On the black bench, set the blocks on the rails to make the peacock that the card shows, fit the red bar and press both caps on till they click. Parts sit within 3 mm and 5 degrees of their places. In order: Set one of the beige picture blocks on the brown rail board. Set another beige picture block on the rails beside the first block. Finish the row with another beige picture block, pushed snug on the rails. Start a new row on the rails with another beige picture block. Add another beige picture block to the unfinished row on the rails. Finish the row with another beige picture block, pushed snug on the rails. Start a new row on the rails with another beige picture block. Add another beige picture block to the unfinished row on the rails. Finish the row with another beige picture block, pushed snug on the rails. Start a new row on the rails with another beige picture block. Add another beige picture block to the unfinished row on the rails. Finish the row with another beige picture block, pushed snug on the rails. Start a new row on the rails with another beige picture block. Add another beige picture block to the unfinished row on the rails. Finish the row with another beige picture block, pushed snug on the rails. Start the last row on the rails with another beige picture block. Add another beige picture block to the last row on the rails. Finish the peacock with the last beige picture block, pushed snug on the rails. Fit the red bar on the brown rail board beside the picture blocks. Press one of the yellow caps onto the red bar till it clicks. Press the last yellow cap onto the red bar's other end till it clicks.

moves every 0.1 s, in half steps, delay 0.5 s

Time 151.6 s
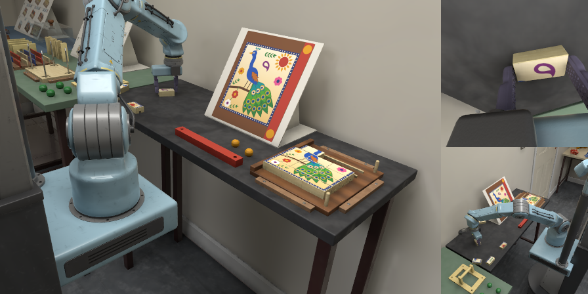C526 R456609577500600500404500470056e421528511

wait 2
R500484500
R501468498
R507450486500498500500
R515446470500496500500
R533452440500488500500
R548464415500478500500
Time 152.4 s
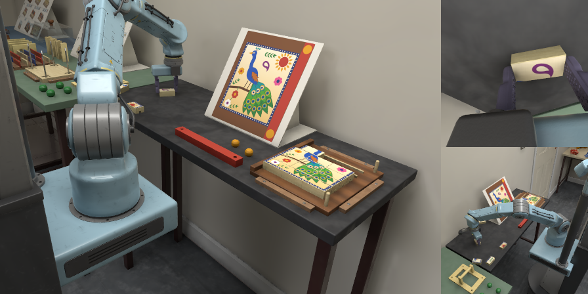C526 R456609577500600500404500470055e421528511

R560478400499470502500
R560490400497466501500
R563496400498460499500
R564498398498456499500
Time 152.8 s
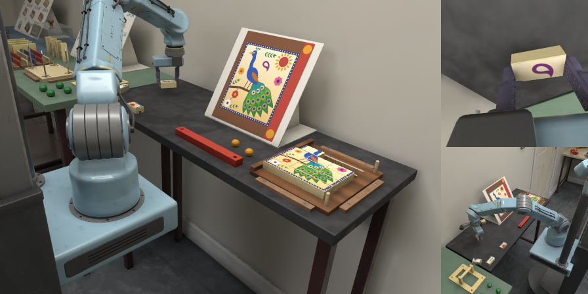C526 R459599573500600500405500468055e422522507

R567500400497452501500
R567500404497448501500
R566498406499446502500e545470451
R566498406500444500500
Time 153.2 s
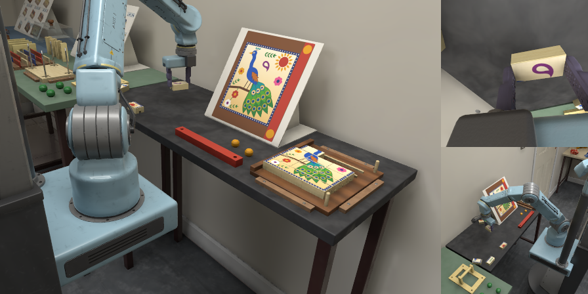C526 R471595552500600500415500447055e428508495

R568500407498444499500
R569500405498442499500
R572500404497442501500
R572500409499444502500
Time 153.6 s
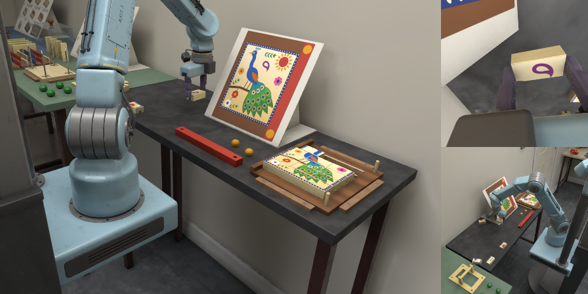C526 R485595530500600500441500419055e439499483

R575500410500444500500
R578498410500444500500
R580500410500448500500
R584502410500450500500
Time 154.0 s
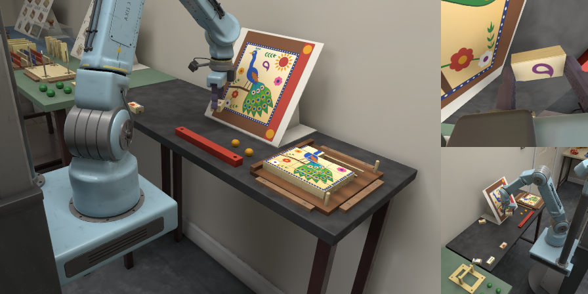C526 R500595510500600500481500402055e449494472

R588500408500452500500
R590500411500456500500
R593500415501460498500
R596502419501466498500e565522479
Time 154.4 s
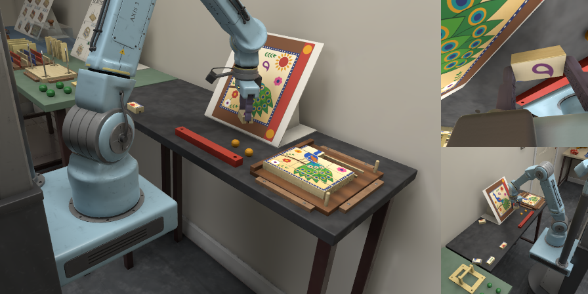C526 R516594490500600501522501402055e460492463

R596504423500474500500e567528483
R595506429500482500500e570534482
R585510440
R567514453500498500500
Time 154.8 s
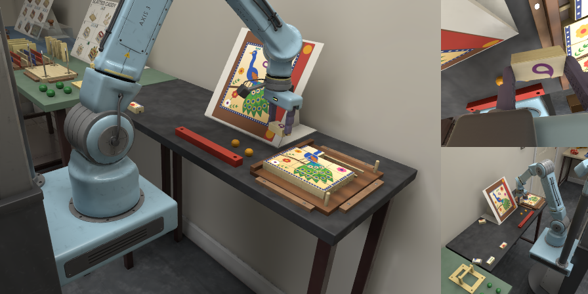C526 R536595471500600501554501416055e472493456

R544520471
R522522487
R506514496
hold
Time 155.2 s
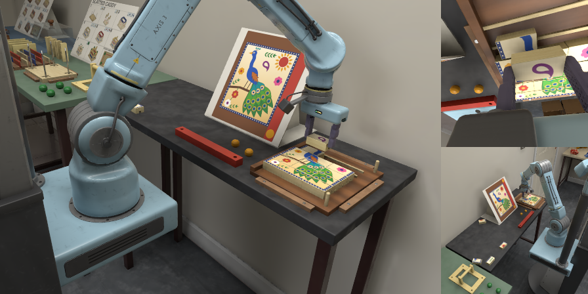C526 R556595455500600501568501427055e487500451

hold
hold
R500508500
R500518500
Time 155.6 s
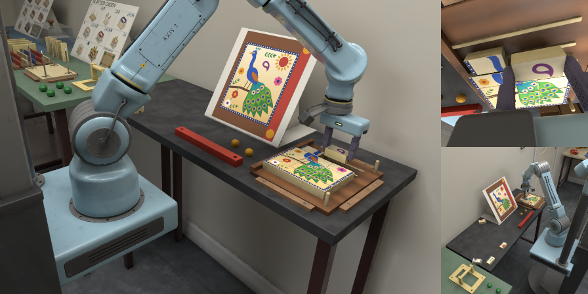C526 R564599449500600501568501427055e496505449

R498522499
R498518499
R498516499
R499514502
R495508504
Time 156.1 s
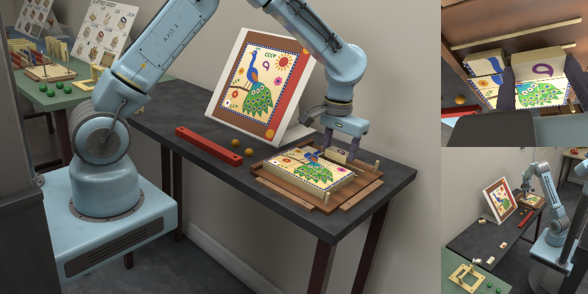C526 R564600449500600501568501427055e497506449

R490504511
R487504516
R488502514500500500510
R494502508501500498509
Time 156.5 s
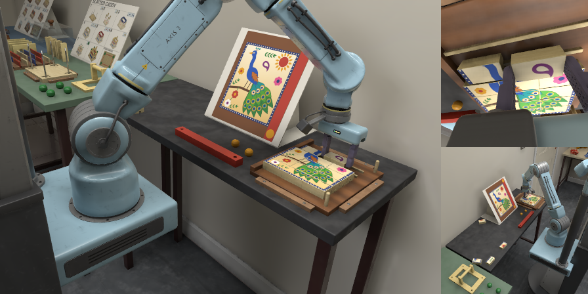C526 R564604449500600501568501427055e498507449

hold
hold
hold
hold
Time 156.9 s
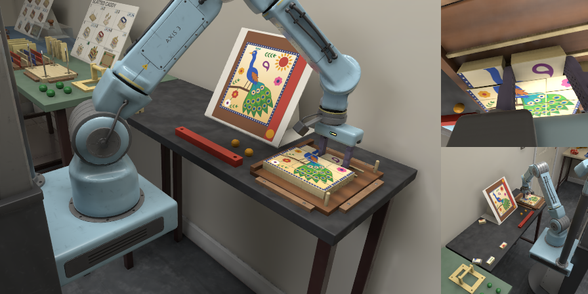C526 R562606451500600501568501427055e498507450

R500484500
R495468502
R478464513
R454468528500502500500
R426476548499506502500
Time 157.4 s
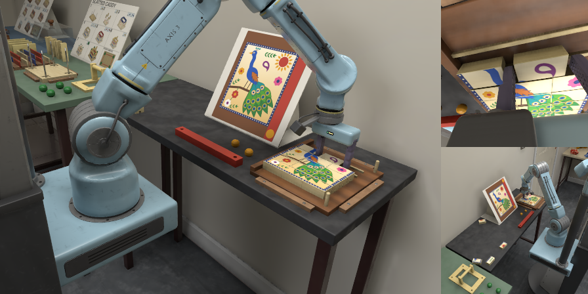C526 R562606452500600502568501427064e497506451

R405482562499510502500
R400490572500512500500
R398496576500514500500
R398500580498516499500
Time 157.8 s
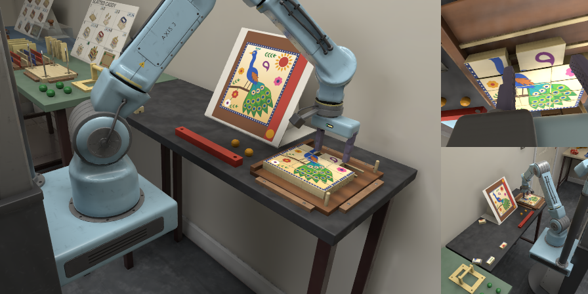C526 R559601453501600502568501427064e493503450

R403500585498518499500
R403500588499520502500
R407500589499520502500
R412500592500520500500
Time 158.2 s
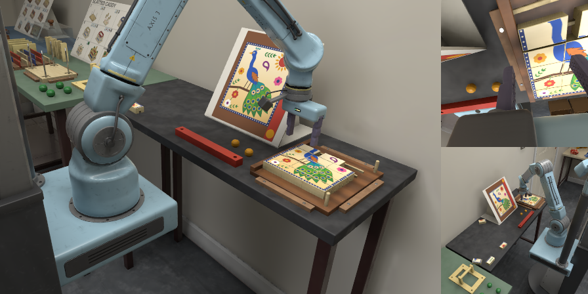C526 R541597465500600501563501422064e479496454

R415500596500522500500
R419500598500522500500
R420500603500522500500
R427500602501522498500
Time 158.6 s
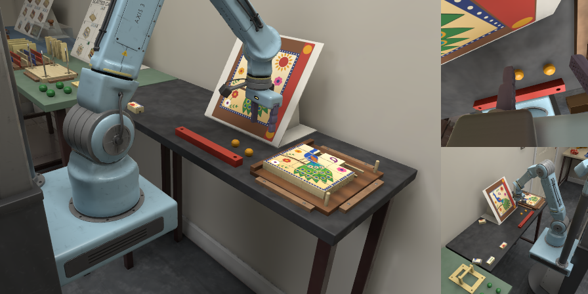C526 R520597483500600500552500414064e465492458

R432502607502522496500e455520553
R437502614504522493500e451526560
R445502616504520488500
R460500619505518487500
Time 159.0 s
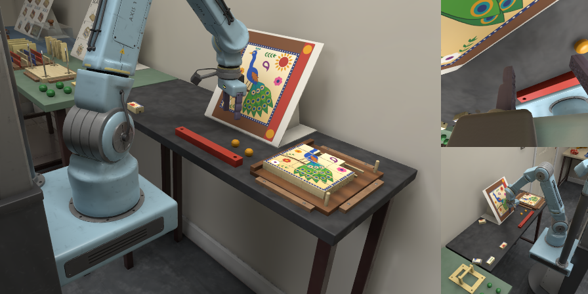C526 R501597503501600500537499407064e455492465

R472500620504516488500
R495502619503514490500
R521504608501510494500
R555506586502508496500
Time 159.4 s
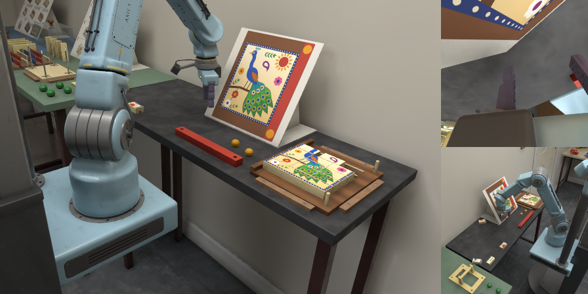C526 R486597526504600500521499402064e445496477

R579510561501506498500
R591514533
R583518513
R555522501502500501500
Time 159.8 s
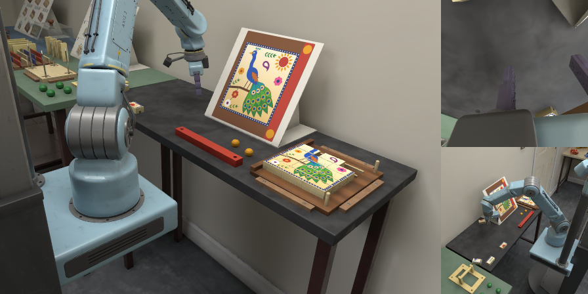C526 R480597552512599501509500400064e438506492

R526524498
R508514497
R504504497
hold
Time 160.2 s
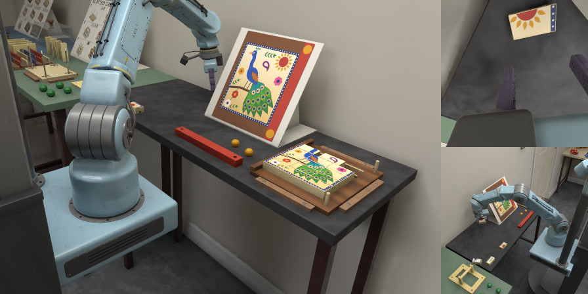C526 R494599567514599500504499400064e446518504

hold
R500512500
R500526500
R500530500
